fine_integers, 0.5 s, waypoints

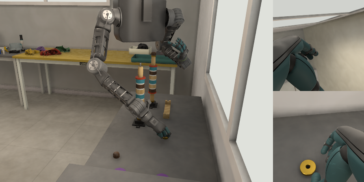R 517 -59 27, -18 42 -89, 92 39 0, 28, tips 16 17 107, 16 76 108, 7 43 74, -10 40 66. L 204 150 492, -18 -76 63, -96 -2 -29, 96, tips 15 12 123, 21 -106 124, 4 -106 125, -13 -107 122. Base. Camera 1513 -599 695, -88 33 -34, 35 94 1
51749,-5856,2731,-15037,-22729,-3596,2794,1591,1695,10654,1615,7646,10762,652,4331,7415,-1012,4022,6597,20418,14993,49189,4588,-8936,15971,9600,1504,1199,12309,2111,-10566,12423,399,-10620,12530,-1254,-10690,12154,0,0,0

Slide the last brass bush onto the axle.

50811,-3527,-245,-15035,-22726,-3598,2687,1580,1662,10618,1569,7633,10769,654,4332,7425,-1010,4022,6607,20409,15005,49194,4582,-8939,15973,9600,1501,1195,12309,2112,-10563,12425,399,-10617,12531,-1257,-10692,12153,5,-4,1
